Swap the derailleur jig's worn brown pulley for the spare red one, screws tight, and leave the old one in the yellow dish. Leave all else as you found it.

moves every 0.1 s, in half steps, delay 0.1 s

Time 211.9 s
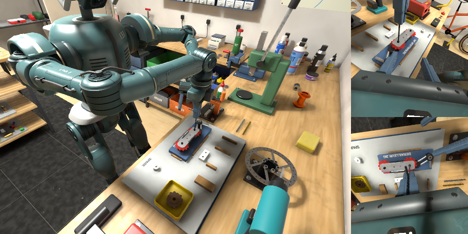C539 R523606380500600500557500582003e463555335 L516616400481547414402498520061e519571520

R502504499499620498500
R500504500499620498500
R501504497499620498500
R501504497500620500500
R501504497500620500500
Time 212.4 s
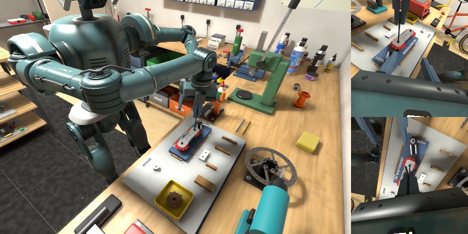C539 R524606380500600500599500486003e463554335 L516616400481547414402498520061e519571520

R501504497499622498500
R501504497499620498500
R501504497500620500500
R501504497500620500500
R499504498498620501500
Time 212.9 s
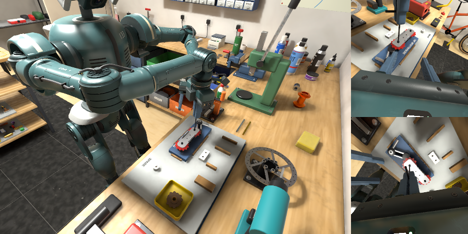C539 R524606380500600500531500405003e463553335 L516616400481547414402498520061e519571520

R499504498498622501500
R499504498500620500500
R499504498500620500500
R499504498500620500500e502488503
R500504500498620501500
